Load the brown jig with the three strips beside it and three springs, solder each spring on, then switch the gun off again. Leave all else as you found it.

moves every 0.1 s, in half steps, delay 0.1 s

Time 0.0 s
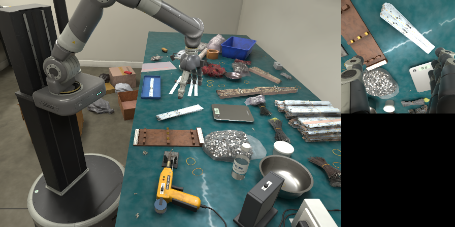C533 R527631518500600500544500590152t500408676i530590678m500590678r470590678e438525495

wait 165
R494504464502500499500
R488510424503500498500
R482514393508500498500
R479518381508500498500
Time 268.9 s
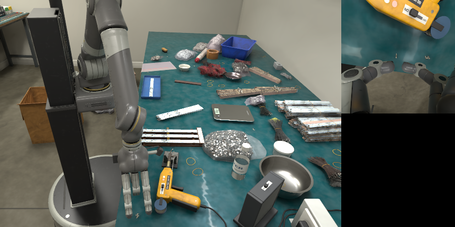C533 R475670394502600492523491403014t500481657i530625657m500518660r470625657e447527460

hold
hold
hold
hold
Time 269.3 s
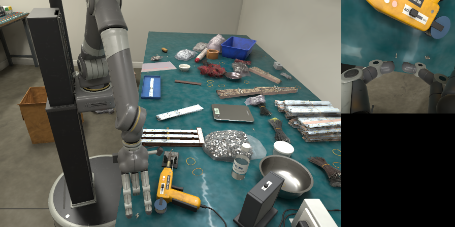C533 R475670394502600492523491403014t500481657i530625657m500518660r470625657e447527460

hold
hold
hold
hold
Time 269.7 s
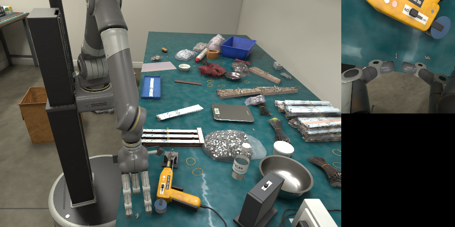C533 R475670394502600492523491403014t500481657i530625657m500518660r470625657e447527460

hold
hold
hold
hold
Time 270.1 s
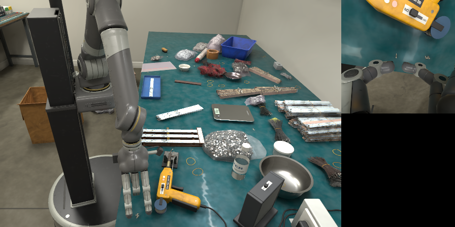C533 R475670394502600492523491403014t500481657i530625657m500518660r470625657e447527460

hold
hold
hold
hold
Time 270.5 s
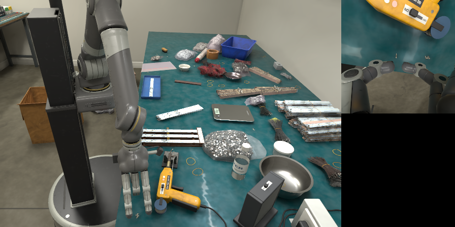C533 R475670394502600492523491403014t500481657i530625657m500518660r470625657e447527460

hold
hold
hold
hold
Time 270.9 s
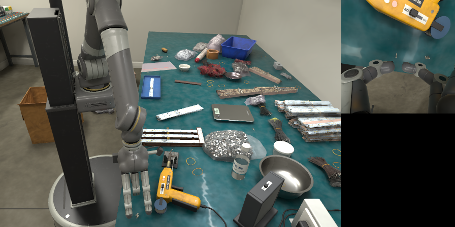C533 R475670394502600492523491403014t500481657i530625657m500518660r470625657e447527460

hold
hold
hold
R500520500500502500500t500501500m500498500
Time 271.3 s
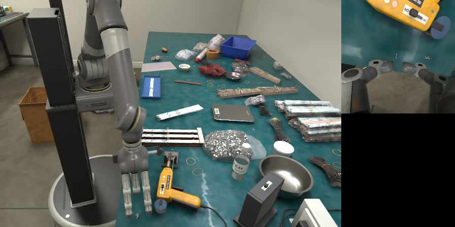C533 R475670394502600492523491403014t500481657i530625657m500518660r470625657e447527460

R500538500500504500500i500499501m500498499r500499501
R500540500t500502500i500494505m500497499r500494505
R500530500500502500500t500501500i500499500m500499500r500499500
R501522502i500497503m500498499r500497503
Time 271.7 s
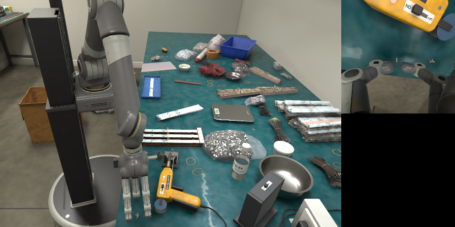C533 R475677394502600492521492403011t500482657i530621660m500516659r470622659e449531456

R501516502i500503497m500499500r500503498
R500508500t500501499i500497502m500498499r500497503
Rt500501500i500502498m500501501r500502498
Ri500503497m500501501
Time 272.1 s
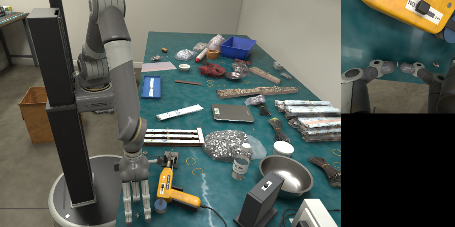C533 R475680394502600492520492402009t500482657i530618663m500514659r470622660e450533455

Rt500500501i500507494
hold
hold
Ri500503497
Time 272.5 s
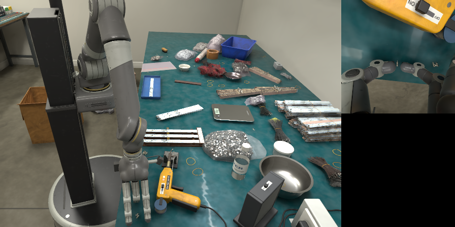C533 R475680394502600492520491402009t500483658i530622659m500515660r470624657e450533455

R498502501
Ri500502498
Ri500504497
hold
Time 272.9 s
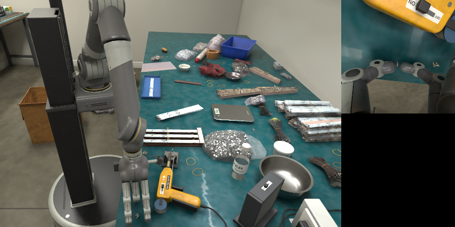C533 R475680394502600492521491402009t500483657i530622659m500515660r470625657e450533455

Ri500502498
hold
Rt500499501
hold
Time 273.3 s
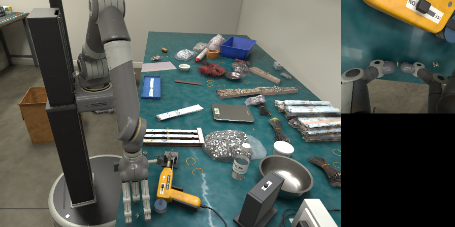C533 R475680394502600492520492402009t500483657i530625656m500515660r470625657e450533455

hold
hold
hold
hold
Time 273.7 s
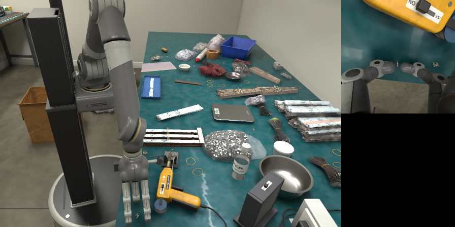C533 R474680394502600492520492402009t500483657i530625657m500515660r470625657e450533455

Rt500498501
hold
hold
Rt500500501m500499500
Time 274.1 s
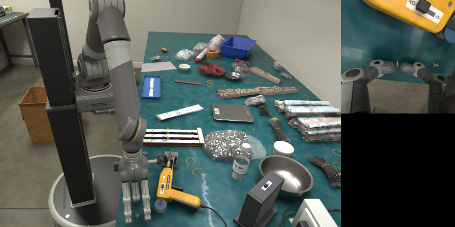C533 R474680394502600492520492402009t500483657i530625657m500515660r470625657e450533455

Rt500504500m500495500
hold
Rt500504500m500495500
Rt500504500m500495500
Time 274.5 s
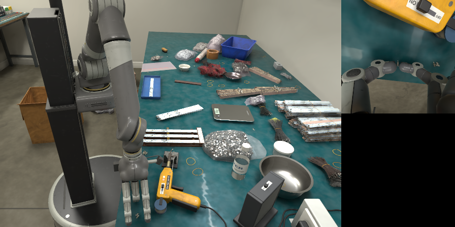C533 R474680395502600492520492402002t500486657i530625657m500511660r470625657e450533455

hold
Rt500503501
Rt500499500
Rt500500499i500495504m500497498r500496504
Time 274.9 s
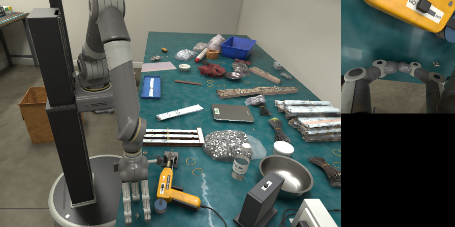C533 R474680395502600492520492402000t500488658i530625657m500509661r470625657e450533455

Ri500493506r500493506
Rt500502499i500493506m500496498r500493506
Ri500492506
Rr500496503
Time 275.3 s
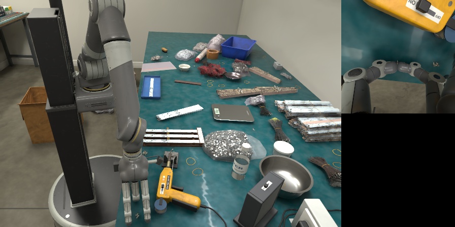C533 R474680394502600492521492402000t500487657i530618662m500508660r470618663e450533455

Ri500495504
Ri500496503r500497502
Rr500497502
Rr500497502
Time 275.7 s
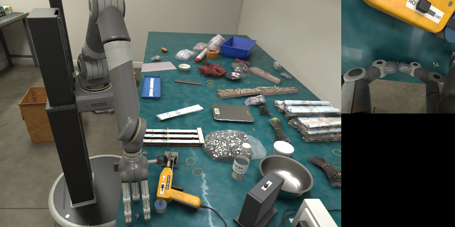C533 R474680394502600492521492402000t500487657i530612667m500508660r470614665e450533455

Rr500496502
hold
hold
hold
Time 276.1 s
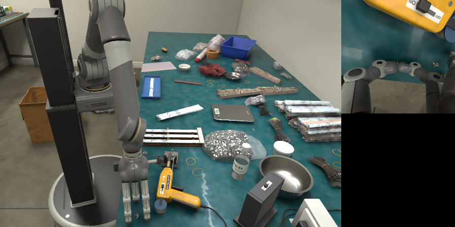C533 R474680394502600492521492402000t500487657i530611668m500508660r470610668e450533455

hold
hold
hold
hold
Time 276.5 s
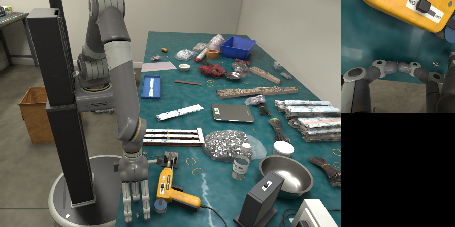C533 R474680394502600492521492402000t500487657i530611668m500508660r470610668e450533455

hold
hold
hold
hold
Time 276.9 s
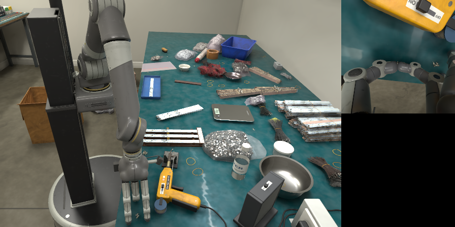C533 R474680394502600492521492402000t500487657i530611668m500508660r470610668e450533455

hold
hold
hold
R500474500e488486511
